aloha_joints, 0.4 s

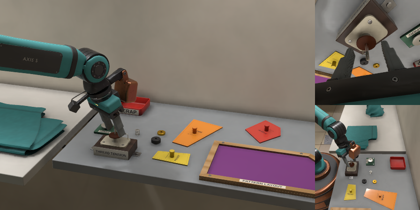R joints 35 -14 123 0 51 0, 479 -295 77, 27 -19 -94, 57 82 0, 52. Camera -817 -780 758, 88 24 -40, 27 -96 0
[0.614, -0.239, 2.149, -0.003, 0.890, -0.004, 0.47]

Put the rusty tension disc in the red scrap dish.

[0.616, -0.233, 2.166, -0.001, 0.868, -0.006, 0.47]
